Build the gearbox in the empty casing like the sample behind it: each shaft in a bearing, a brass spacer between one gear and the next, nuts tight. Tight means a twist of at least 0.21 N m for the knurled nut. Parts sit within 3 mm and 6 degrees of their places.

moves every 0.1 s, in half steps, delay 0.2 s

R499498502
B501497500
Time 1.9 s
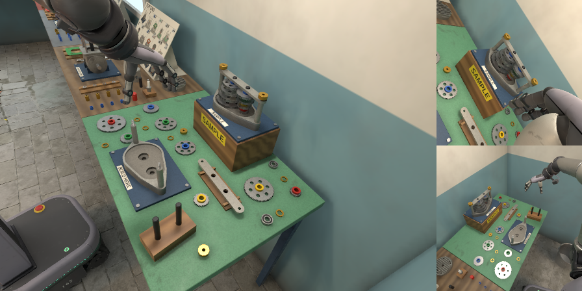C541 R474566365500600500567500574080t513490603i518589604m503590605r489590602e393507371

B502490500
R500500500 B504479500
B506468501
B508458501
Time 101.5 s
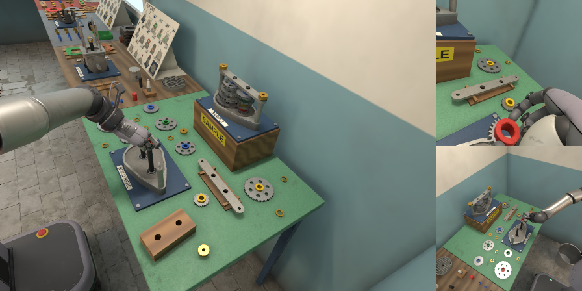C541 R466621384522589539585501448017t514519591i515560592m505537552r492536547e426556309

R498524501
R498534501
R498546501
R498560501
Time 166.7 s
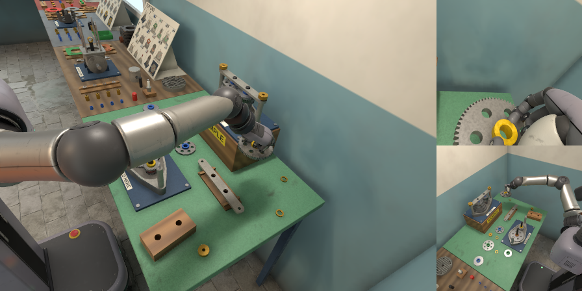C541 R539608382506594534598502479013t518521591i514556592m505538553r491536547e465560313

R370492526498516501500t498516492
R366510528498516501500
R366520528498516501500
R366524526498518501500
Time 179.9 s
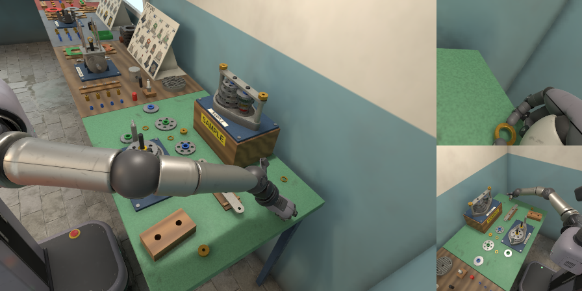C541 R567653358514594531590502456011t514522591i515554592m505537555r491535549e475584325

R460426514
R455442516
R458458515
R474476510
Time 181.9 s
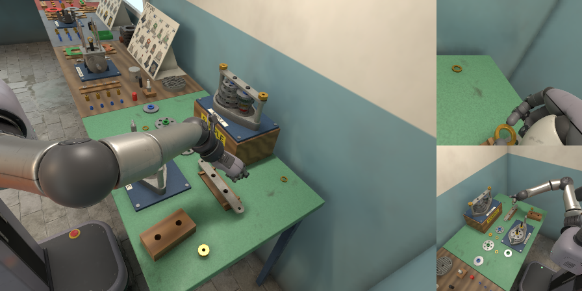C541 R523630372515594531588502453011t514522591i515554591m505537556r491535550e464562306

R375472542501504502500r500500498
R375472542e494470521
R375472542501504502500
R377472543
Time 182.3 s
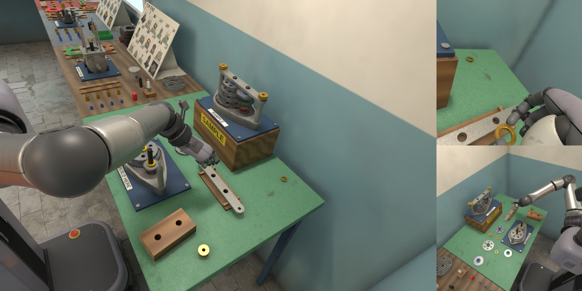C541 R502626379515594532587502451011t514522591i515554592m505538555r491535549e462557307

R375472544501502502500
R375472544501502502500
R375472542501504502500
R375474542
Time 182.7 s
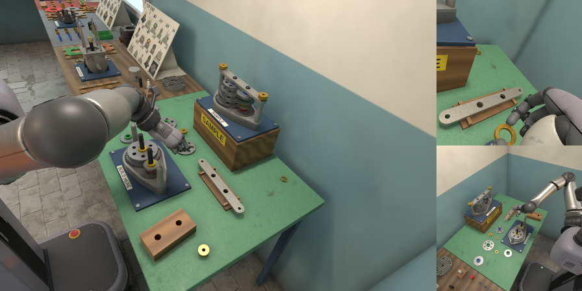C541 R481621386516593532586503450011t514522591i515554592m505538555r491535548e461550315

R377478541501502502500
R386492538501502502500
R403508533
R432524523
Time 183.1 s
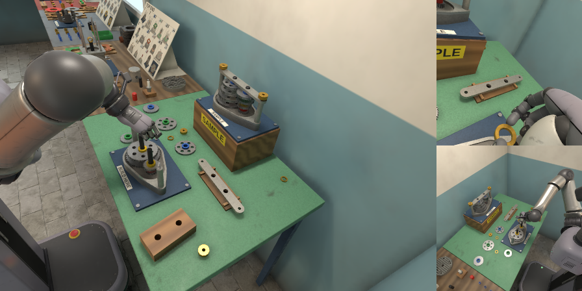C541 R461617392516593533586503448011t514522591i515554592m505538554r491535548e457542329

R458530515
R480524508t500502499i501497499
Ri500497499m500499501r500500501
Rm500499502r500500502
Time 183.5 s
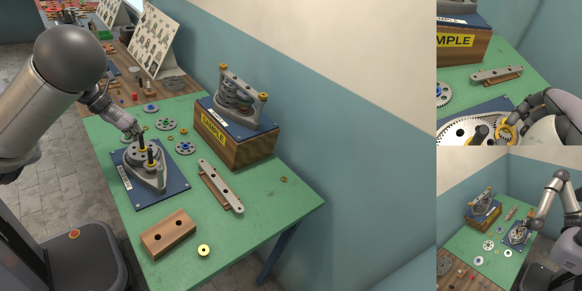C541 R452622395516593532585504448011t514522591i515554592m505538554r491535548e455540339

R498500501
hold
hold
R512502511
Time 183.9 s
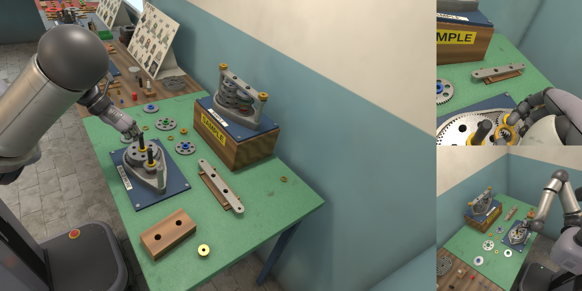C541 R452622395515593532585504448011t514522591i515554592m505537556r491535550e455540340

R521504521502500499500
R526508525
R523512522504500499500
R515518514
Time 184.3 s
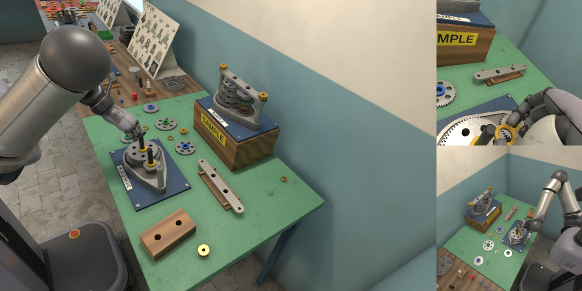C541 R455623398515593533585504448011t514522591i515554592m505537556r491535550e456541341

R504522507e511516517
R501532502e513518521
R498540501e512520526
R499554498e512524532
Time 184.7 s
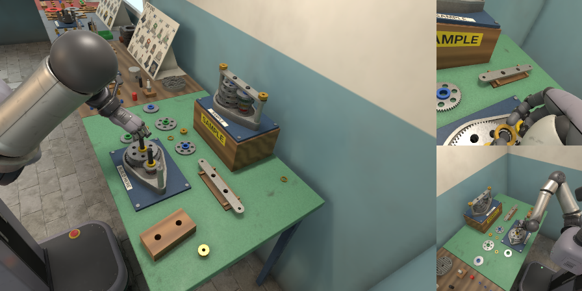C541 R457627400516593534585505448011t514522591i515554592m505537556r491535550e458543343

R498560499e511528538
R499554498e511528536
R498542501e509524529
R498524501
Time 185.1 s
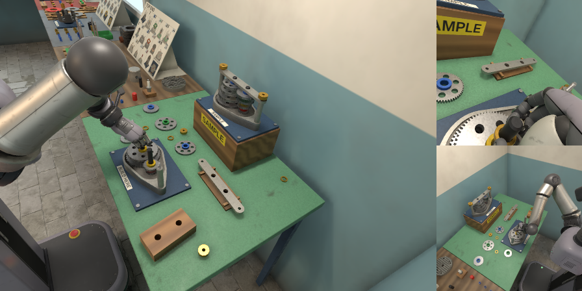C541 R457636399516593534585505448011t514522591i515554592m505537556r491535550e460548349

R498512501
hold
hold
hold
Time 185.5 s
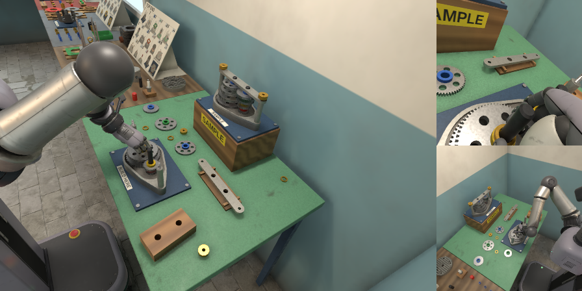C541 R457639399516593534585505448011t514522591i515554592m505537556r491535550e461550351

Rt499501499i500498499
Rt500500499i500500501
Rt500498500i500502500
Rt500497501i500503500
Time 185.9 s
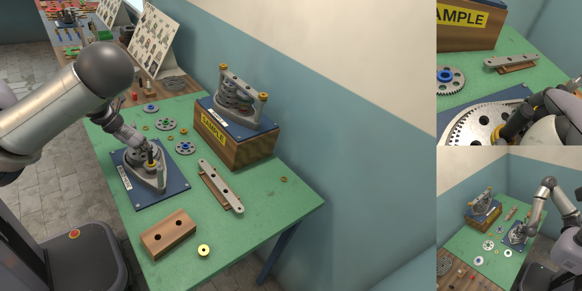C541 R457639399516593534585505448011t514522591i515554592m505537556r491535550e461550351

Rt499495501i499505500
Rt499493501i499508500m500500502r500499502
Rm500500504r500499504
Rt500497499m500500505
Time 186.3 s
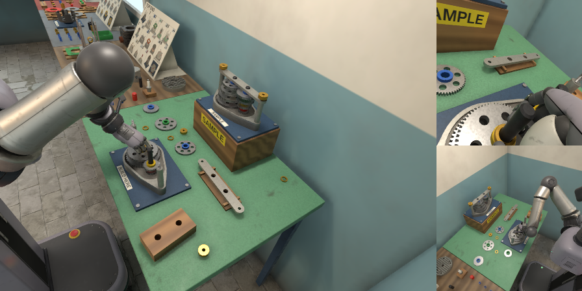C541 R457639399516593534585505448020t513516592i514561592m505537557r491535551e461550351

Rr500500503
hold
Rm500500501
Rr501500501
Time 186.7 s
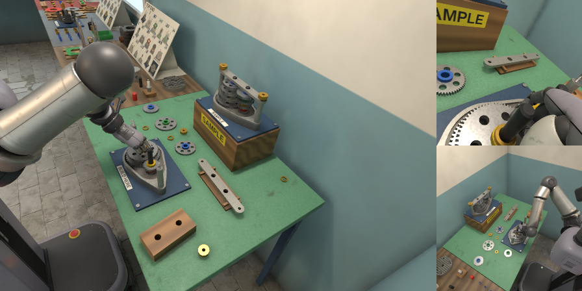C541 R457639399516593534585505448023t513514591i513564592m505537561r491534554e461550351

hold
hold
R500484500
R500466500
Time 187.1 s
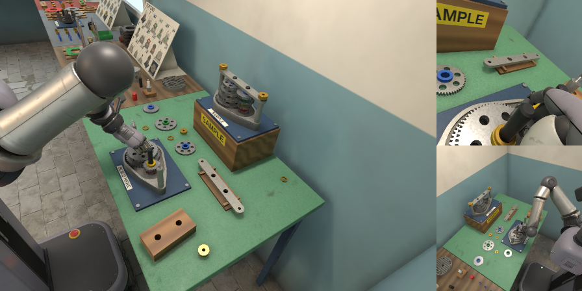C541 R457639399516593534585505448023t514514591i513564592m505537562r492534555e461550351

R498440501
R498422501
R498412501
R498414501
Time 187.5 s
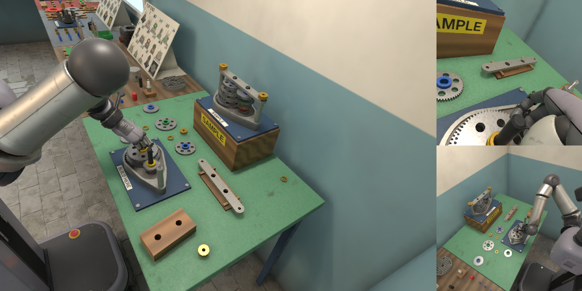C541 R457631399516593534585505448023t514514591i513564592m505537562r492534555e459545346

R498430501
R498448501
R499470502
R499486502
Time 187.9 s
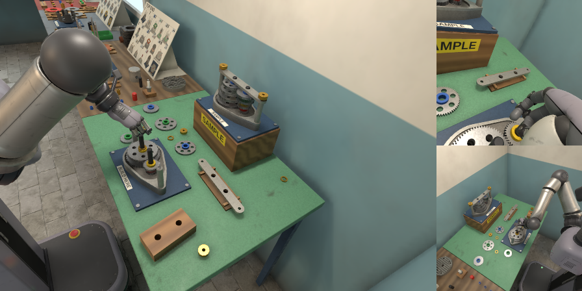C541 R457619399516593534585505448023t514514591i513564592m505537562r492534555e456541338

hold
hold
hold
B504498500
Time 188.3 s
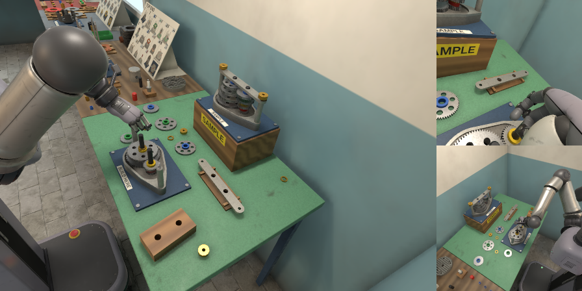C541 R457617399516593534585505448023t514514591i513564592m505537562r492534555e455540337

B515492499
B529485499
B540480498
B543479498
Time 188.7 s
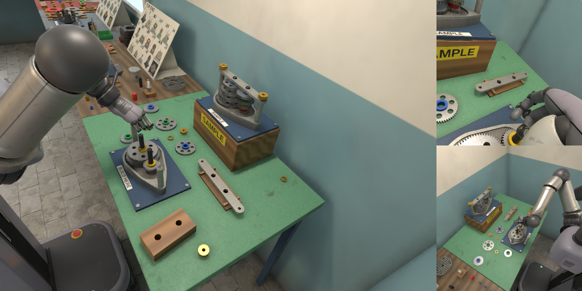C541 R462616400516592534585504448023t514514591i513564592m505537562r492534555e462540338

R502500501 B537481499
B524488499
R491494498499500498500
hold
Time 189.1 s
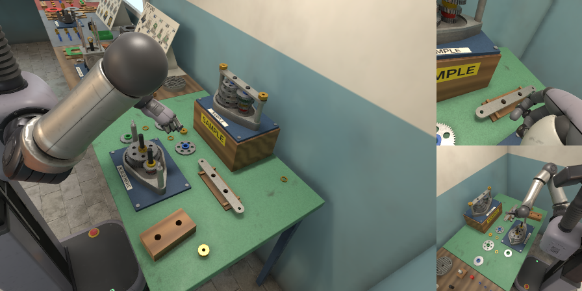C541 R482618402515593534585505448023t514514591i513564592m505537562r492534555e479540339

hold
hold
hold
hold
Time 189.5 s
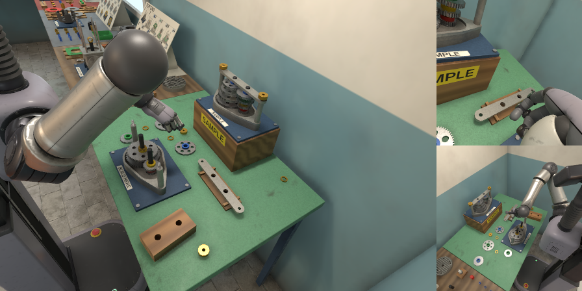C541 R480617401516593534585504447023t514514591i513564592m505537562r492534555e478540339

hold
R520494498
R546490494
R582484488
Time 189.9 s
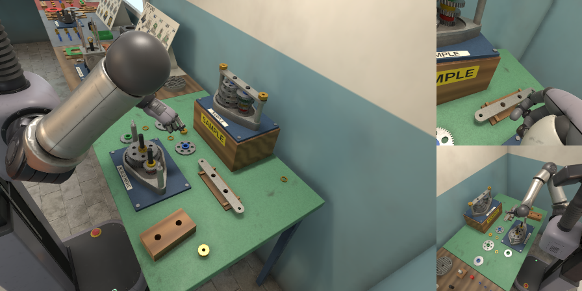C541 R481617401516593534585504447023t514514591i513564592m505537562r492534555e479540339

R604480485501498498500
R620476483
R628476482501498498500
R630474482501498498500
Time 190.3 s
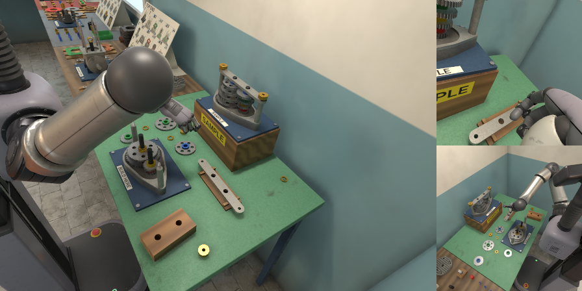C541 R497614399516592535585504448023t514514591i513564592m505537562r492534555e481544329

R632474481501498498500
R632474481503496495500
R632474481
R630474482503496495500
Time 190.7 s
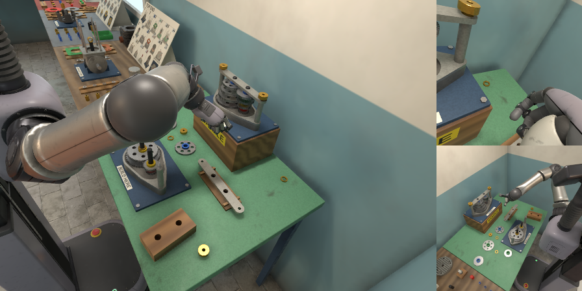C541 R522609396517592536586504450023t514514591i513564592m505537562r492534555e483548321

R630474482
R630476482503498497500
R631478484503498497500
R631486484503496495500
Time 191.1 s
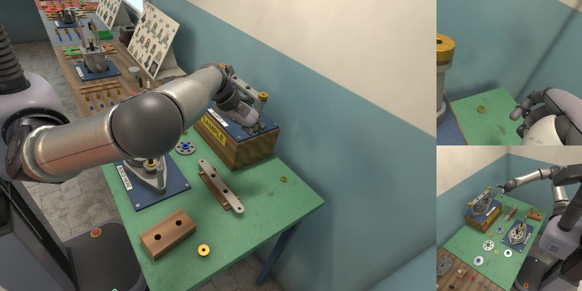C541 R542606393517591537587504451023t514514591i513564592m505537562r492534555e486552319

R629500484
R619530485503496495500
R605560487
R577592492503498497500
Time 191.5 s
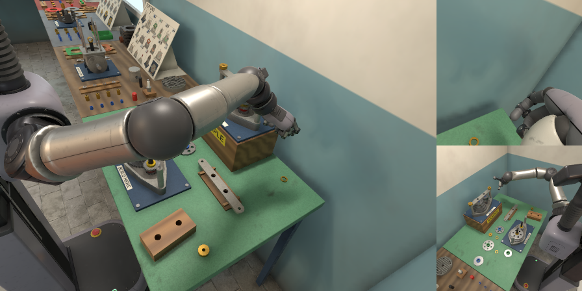C541 R564605390518591538588503453023t514514591i513564592m505537562r492534555e490557324

R549614496503498497500
R523628499
R507632502503498497500
R499630502503498497500
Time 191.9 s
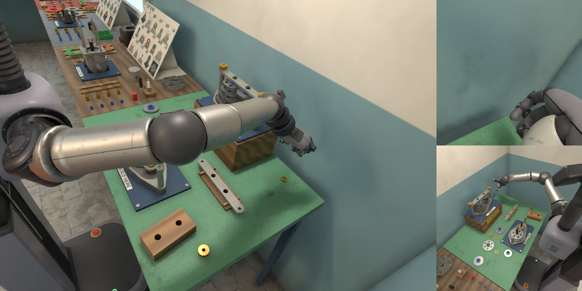C541 R575626389518590540589502454023t514514591i513564592m505537562r492534555e494566329

R496622501501498498500
R496600501501498498500
R496574501e509540510
R496542501
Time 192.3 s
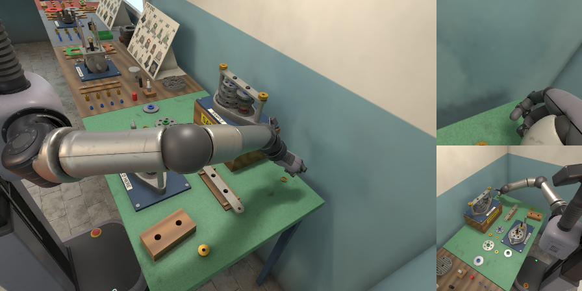C541 R575644389519589541589502455023t514514591i513564592m505537562r492534555e497574332

hold
hold
hold
hold
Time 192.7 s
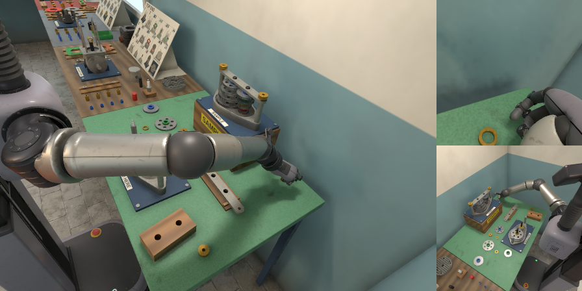C541 R575650389519589541590502455023t514514591i513564592m505537562r492534555e498577332

hold
hold
R498496501
hold
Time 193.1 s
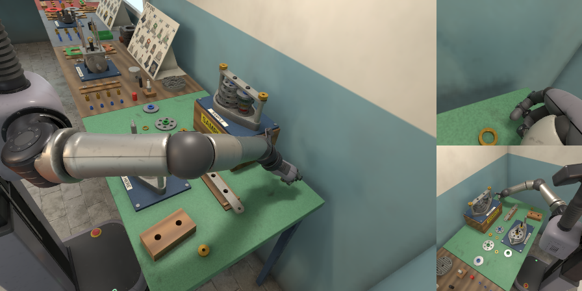C541 R575650389519589541590502455023t514514591i513564592m505537562r492534555e498577332

hold
R503510510
R510522518
R511534522
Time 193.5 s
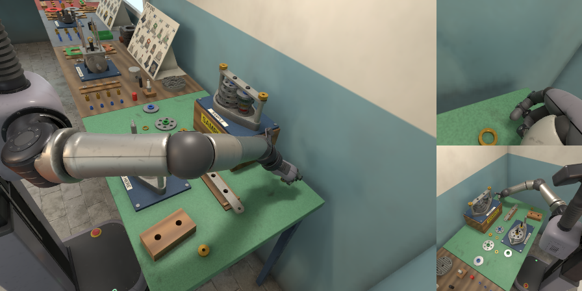C541 R575650389519589541589502455023t514514591i513564592m505537562r492534555e498578333

R508538519
R503536511
R501528504
R499516502
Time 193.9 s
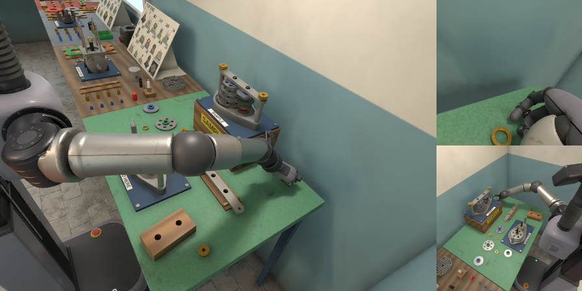C541 R577656392519589541590502455023t514514591i513564592m505537562r492534555e498582338

hold
hold
Rt500504500i500496500
Rt500505500i500495500
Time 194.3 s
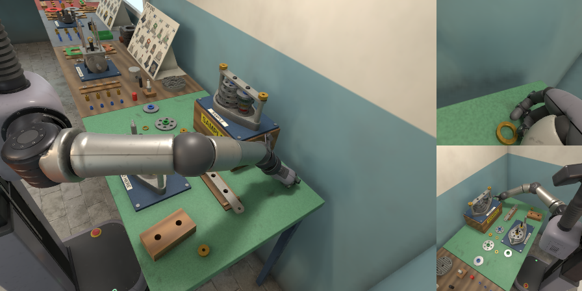C541 R577658392519589541590501455023t514514591i514564591m505537562r492534555e499584339

hold
Ri500495500
Ri500495500
Rt500502500
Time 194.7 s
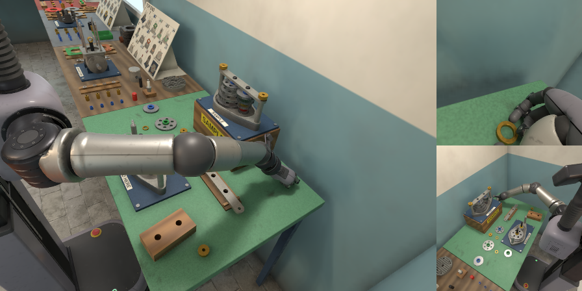C541 R577658392519589541590501455016t514519591i514559591m505537562r492534555e499584339

Rt501503500i501495500
Rt501504500i501495500
Rt500502500i500500501
Rt499501499i500499499r500500499
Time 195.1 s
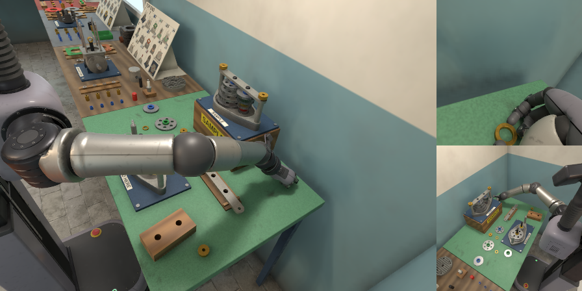C541 R577658392519589541590502455012t515521591i515554592m505537562r492534555e499584339

Rt499503498i500497498m500500497r499500497
hold
Rt500504499i500495499
Rt500502499i500496499m500500497r500500498
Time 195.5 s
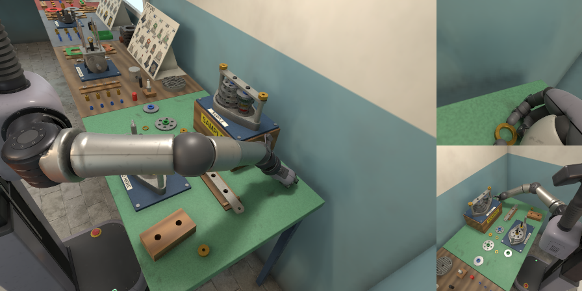C541 R577658392519589541590502455011t514522590i515555591m505537560r491534553e499584339

Ri500497499r500500498
R500492500r500501498
R500482500i501496499
R498468501t500501499
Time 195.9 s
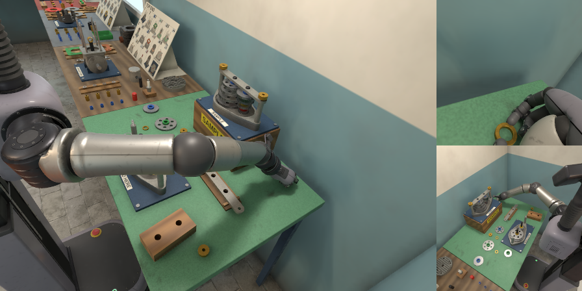C541 R577658392519589541590501455011t514522591i514555592m505537557r491534551e499584339

R498452501
R496430501
R498412501
R498412501
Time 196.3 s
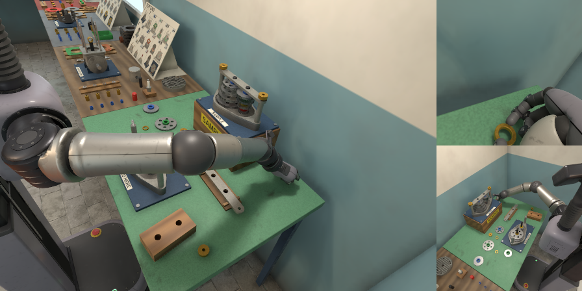C541 R577651392519589541589501455011t514522590i515554592m505537557r491535550e498580337

R498428501
R498454501
hold
hold
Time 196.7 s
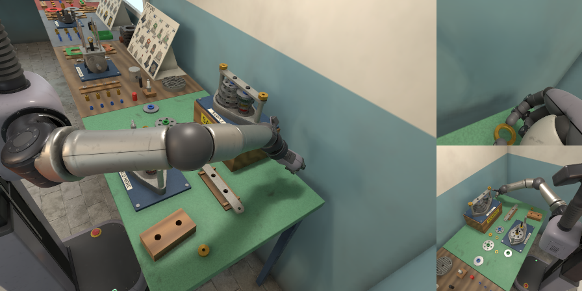C541 R577639392519589541589501455011t514522590i515554592m505537557r491535550e497574334

hold
hold
R505498490
R513498475
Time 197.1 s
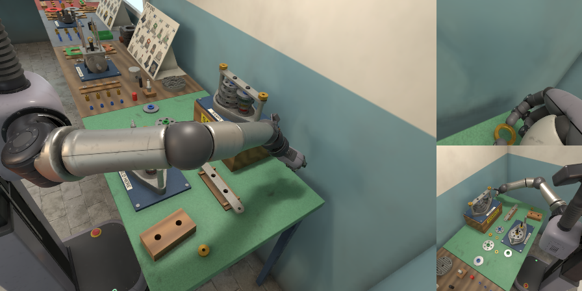C541 R577638392519589541589502455011t514522590i515554592m505537557r491535550e497573334

R525498459
R529498450
R528498454
R521498465
